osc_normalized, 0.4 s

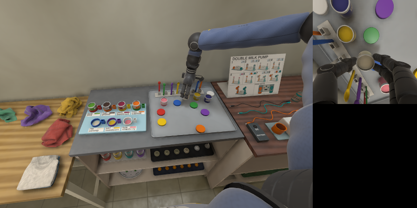R 769 -418 83, 1 0 -100, -76 65 -1, 41, tips 0 -33 176, 15 31 178, -15 31 178. Base. Head -15 46. Camera 135 -30 721, 67 -18 -72, -26 -97 0

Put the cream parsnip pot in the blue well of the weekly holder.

[-0.038, 0.516, 0.200, 0.007, 0.001, 0.114, 0.65, 0.000, 0.000, 0.000, 0.000, 0.000, 0.000, 0.000, 0.000, 0.000, 0.000, 0.000, 0.000, 0.000, 0.000]
